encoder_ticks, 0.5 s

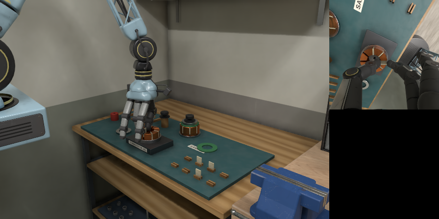R joints -21 33 -23 129 26 25 132, 538 3 97, -5 -3 -100, -91 -42 6, 15, tips 0 -21 176, 30 95 176, 0 17 178, -30 94 177. Torso joints 588. Camera -25 -826 497, 59 74 -32, 78 -63 -3
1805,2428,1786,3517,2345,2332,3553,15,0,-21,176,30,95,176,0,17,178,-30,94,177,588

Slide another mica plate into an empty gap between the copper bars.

1817,2441,1799,3517,2355,2318,3542,0,0,-15,174,30,95,176,0,8,175,-30,94,177,588
